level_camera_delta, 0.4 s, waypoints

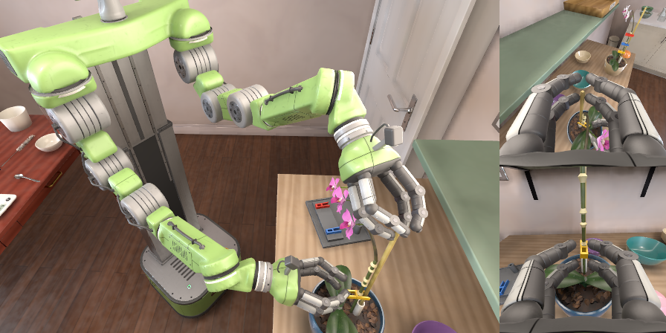R 160 620 274, 97 21 -9, -9 0 -100, 16, tips 18 -17 146, 18 15 147, -18 15 146, -18 -15 146. L 215 385 264, 32 47 -82, -93 -1 -37, 5, tips 18 11 146, 18 -10 146, -18 -12 147, -18 12 146. Base. Camera 826, -3 68 73, 100 5 0

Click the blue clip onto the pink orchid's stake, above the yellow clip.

R456495561500500500516t500493500i500509500m500509500r500491500 L499497495500500500508t500503501i500495501m500496500r500503500 B500500500
